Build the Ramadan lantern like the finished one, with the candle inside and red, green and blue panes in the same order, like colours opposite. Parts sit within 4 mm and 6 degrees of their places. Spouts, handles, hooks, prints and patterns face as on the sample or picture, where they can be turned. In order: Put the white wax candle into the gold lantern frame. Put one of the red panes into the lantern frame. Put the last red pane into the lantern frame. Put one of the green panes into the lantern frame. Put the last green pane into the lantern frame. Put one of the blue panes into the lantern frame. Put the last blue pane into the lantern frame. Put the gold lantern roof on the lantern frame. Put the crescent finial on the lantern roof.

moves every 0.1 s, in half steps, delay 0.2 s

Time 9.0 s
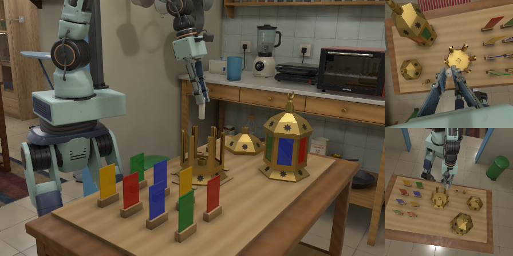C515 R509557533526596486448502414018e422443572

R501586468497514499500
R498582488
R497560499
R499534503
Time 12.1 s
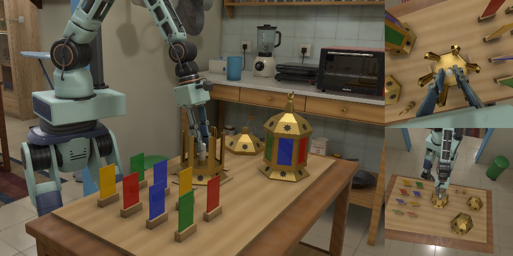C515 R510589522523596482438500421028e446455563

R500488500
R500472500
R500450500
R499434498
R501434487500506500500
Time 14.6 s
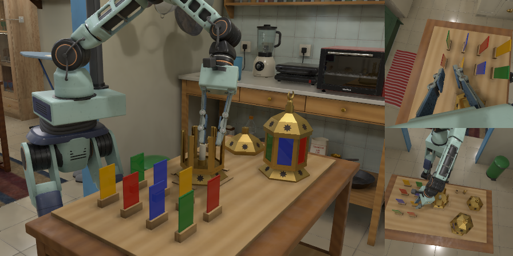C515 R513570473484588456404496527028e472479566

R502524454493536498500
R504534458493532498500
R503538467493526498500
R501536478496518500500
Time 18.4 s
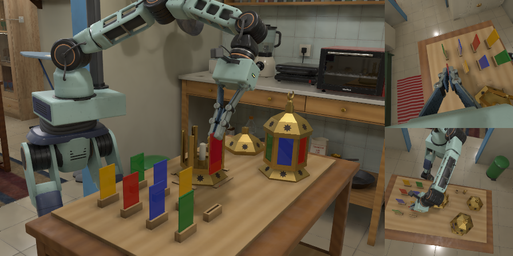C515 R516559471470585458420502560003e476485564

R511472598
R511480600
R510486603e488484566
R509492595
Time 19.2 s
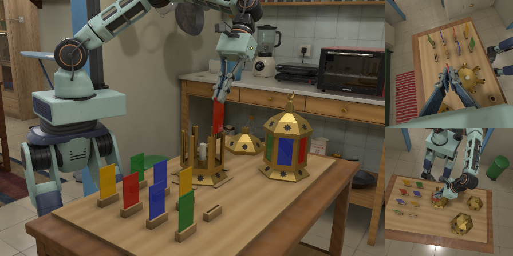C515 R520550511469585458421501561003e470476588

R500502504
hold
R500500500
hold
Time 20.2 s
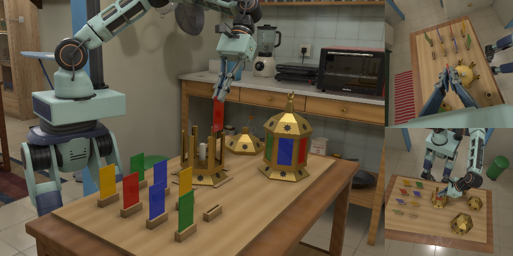C515 R521551514468585458421501561003e470476589

R500522500
R500530500
R502546499
R500560500
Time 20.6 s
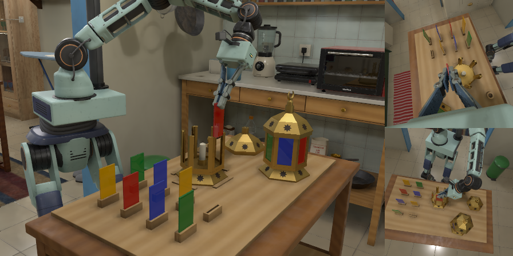C515 R521557515468585458421501561003e472478590

R500568500
R500568500
R500562500
R500554500
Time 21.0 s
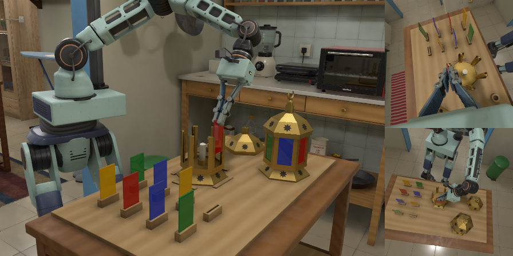C515 R521571514468585458421501561003e475484591

R501536502
R501520502
hold
R500502500
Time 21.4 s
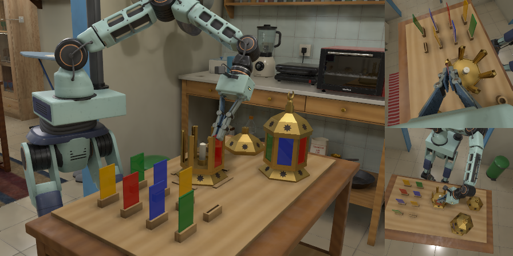C515 R521580515468585458421501561003e477487591

hold
hold
R500500500500500500522
hold
hold
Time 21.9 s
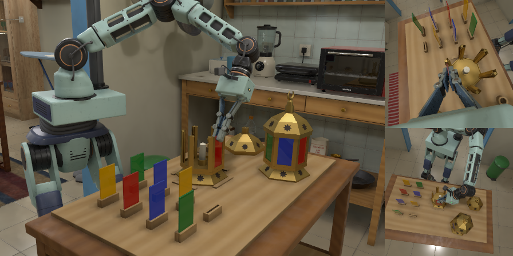C515 R521580515468585458421501561006e477488591

hold
hold
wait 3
R500490500
R499476498
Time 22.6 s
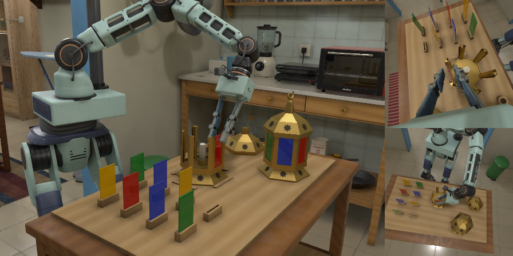C515 R521580515468585458421501561028e477488591

R493464494
R484460487
R463468469
R443478449502500499500
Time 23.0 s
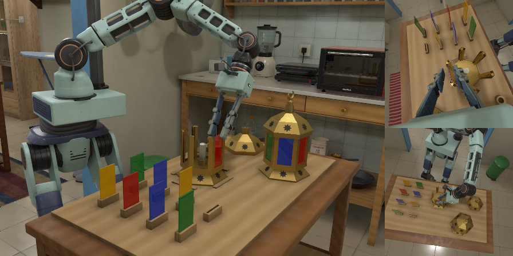C515 R520574514469585458421501561028e475484590

R429488435
R423492430502500499500
R421494431502500499500
R422496433
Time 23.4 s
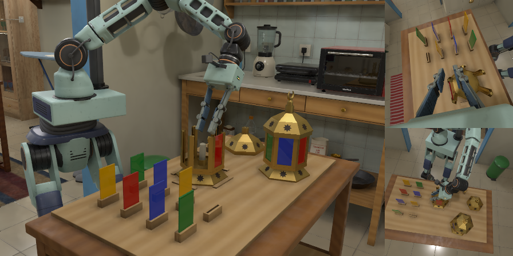C515 R510570504469585458421501561028e471477587

R421498431502500499500e484478469
R424502432
R421504429502500499500
R421508431
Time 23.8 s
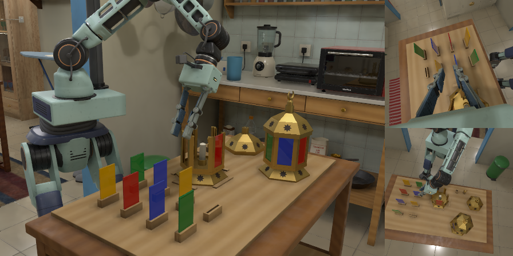C515 R492570489470586460421501561028e467471581

R424514432501500497500
R427524435
R437536444
R453544460500500500500
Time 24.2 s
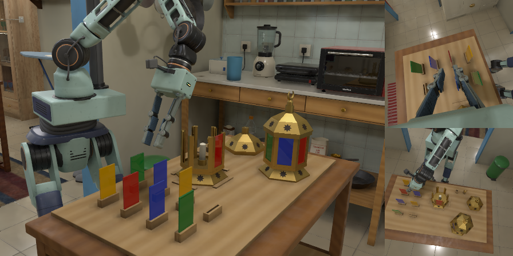C515 R473572472471587461421501561028e463468567

R472538476
R490528491
R499514498
hold
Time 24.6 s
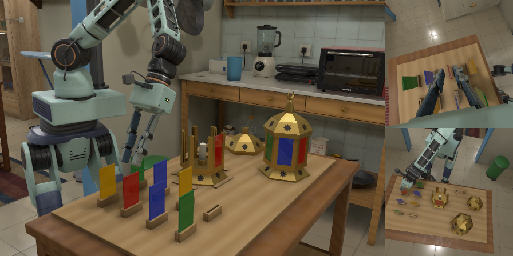C515 R464580464471587461421501561028e464470561

hold
hold
hold
R499508498
R499516496
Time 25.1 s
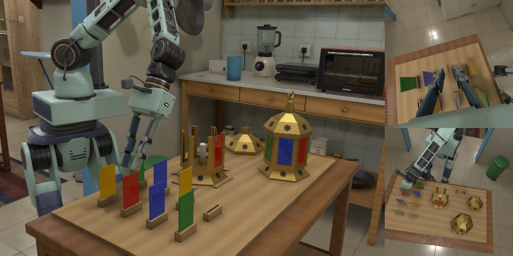C515 R464582464471587461421501561028e465471561

R500526496502500499500
R501534497
R501530497499500498500
R500520500
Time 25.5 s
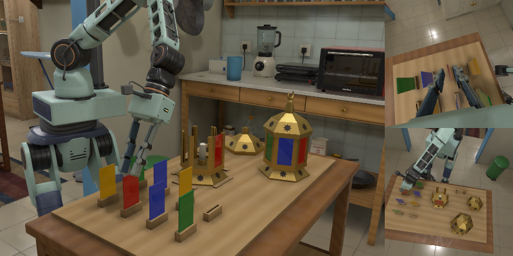C515 R464587463471588462421501561028e467474558

hold
R500502500
hold
R500500500500500500472
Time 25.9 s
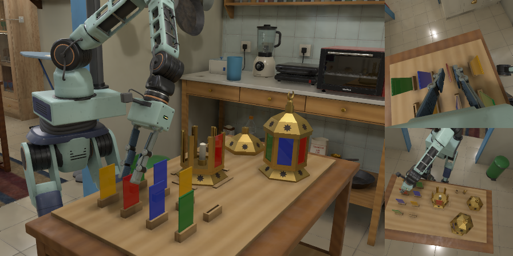C515 R464590463472588461421502561028e467475558

hold
hold
hold
hold
hold
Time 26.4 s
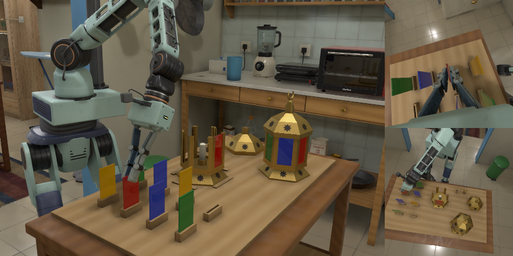C515 R464590463472588461421502561003e467475558

hold
hold
hold
hold
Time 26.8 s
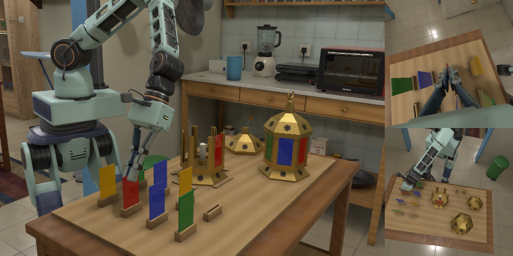C515 R464590463472588461421502561003e467475558

R500490500
R500476500
R500454500
R501438504
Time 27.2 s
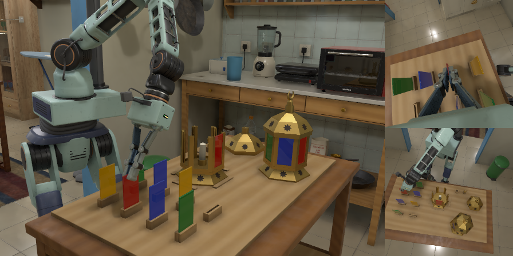C515 R464587463472588461421502561003e466474558

R507422512
R516412526
R524412542
R530424557
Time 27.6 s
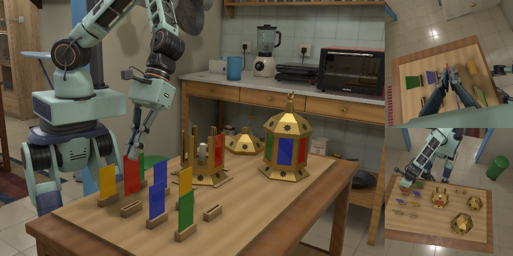C515 R466571466472588461421502561003e460465565

R537438572
R540450579
R543462582
R545470586
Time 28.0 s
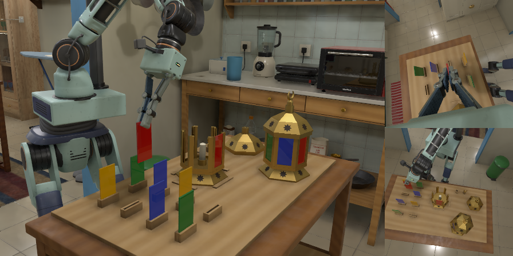C515 R472558479472588461421502561003e455460574

R545476588
R546482590
R547488587
R548490589
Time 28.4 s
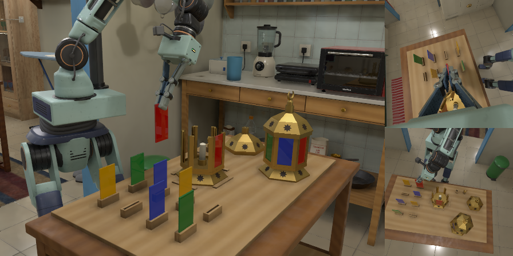C515 R482552498472588461421502561003e451456586

R546494590500500500500
R545496588
R542498580
R536500568
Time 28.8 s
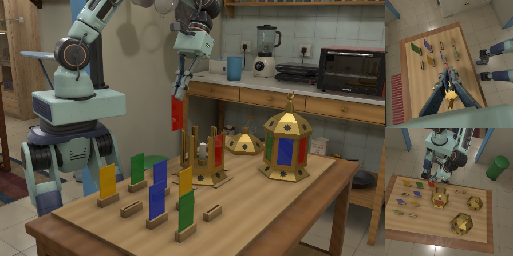C515 R493550520472588461421502561003e448457597

R524502547
R514500527
R507500512
R504500505
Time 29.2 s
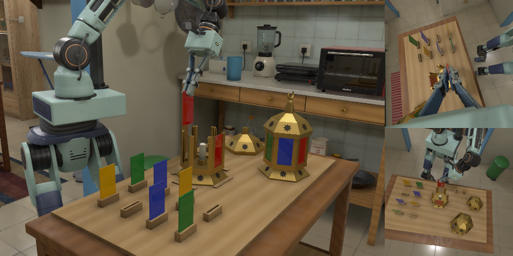C515 R499550531472588461421501561003e449459601

hold
hold
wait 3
R499510498501500502500
R499518496
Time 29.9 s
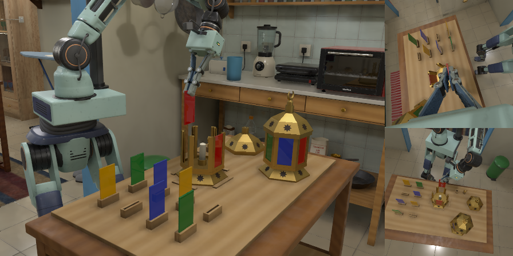C515 R500550531472588461421501561003e449459601

R499520498e511510507
R500518500
R498524501
R500532500
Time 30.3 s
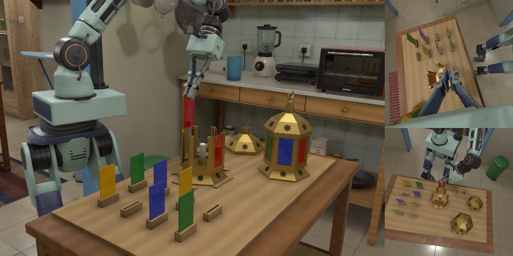C515 R500553531471588462421500561003e452461602

R500546500
R500560500
R500566500
R500566500
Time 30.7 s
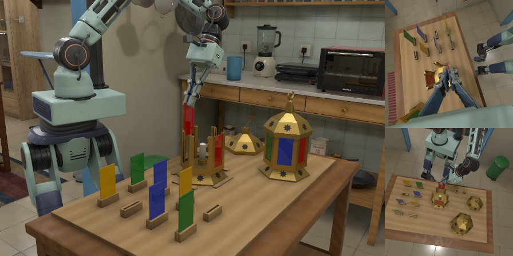C515 R499562531471588462421500561003e456464603

R500562500
R500552500
R501536502
R501522502
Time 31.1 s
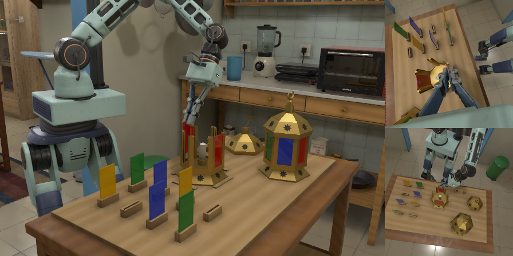C515 R500576531471588461421500561003e461470603

R500510500
hold
hold
R500502500501500502522
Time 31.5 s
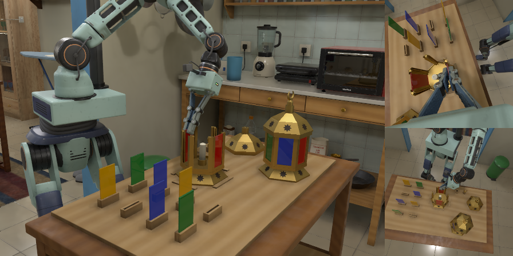C515 R500580531471588462421501561003e463471603

hold
hold
hold
hold
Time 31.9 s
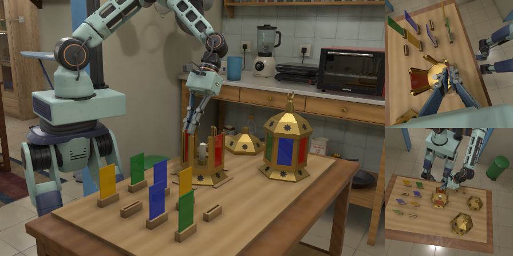C515 R500580531471588462421500561017e463472603

hold
hold
hold
hold
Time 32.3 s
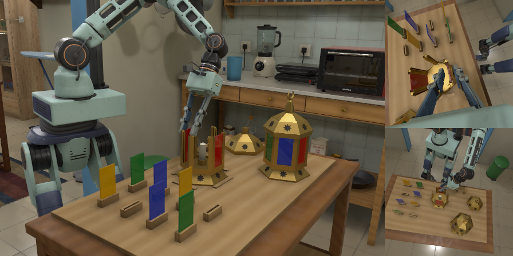C515 R500580531471588462421500561028e463472603

hold
R500488500
R500472500
R500454494
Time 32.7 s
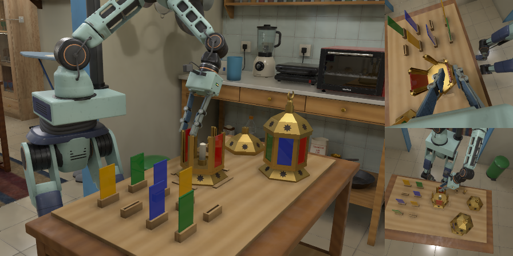C515 R500580531471588462421500561028e462471603

R500442483
R500448453
R499462423498500501500
R497482401
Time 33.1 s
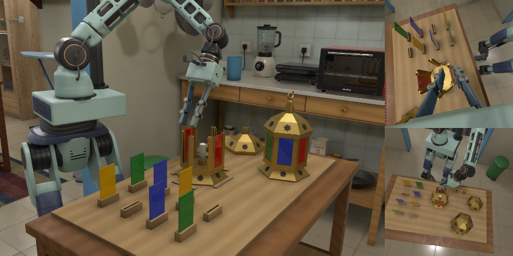C515 R500570528471588462421500561028e459466600

R497496394498500501500
R498508392
R500514396498500501500
R498516396496498501500
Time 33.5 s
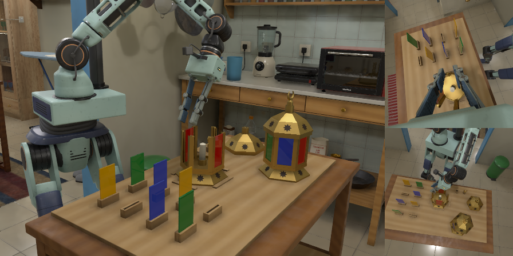C515 R499566506470587461421500561028e465469588

R497520393496498501500
R497522394
R498524396498500501500
R498526396
